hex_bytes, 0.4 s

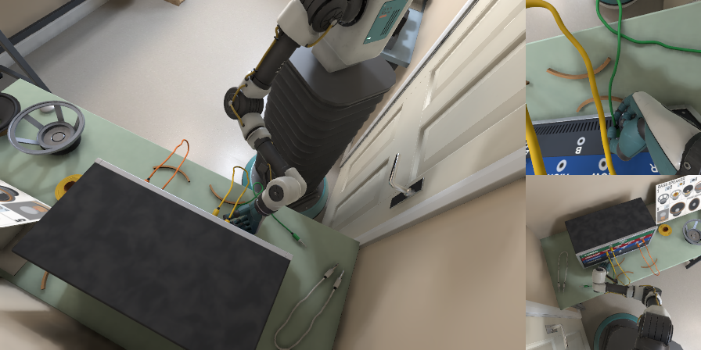R -23 758 223, -91 28 -29, 30 95 -4, 3, tips 17 33 107, 18 60 108, 7 43 74, -10 40 66, -22 39 60. Base. Camera 1632, 11 88 46, 99 -12 0

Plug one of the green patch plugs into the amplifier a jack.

800800800800800800FFF80782D7EE8067CF7EE8008008008008007F2800800800800800800
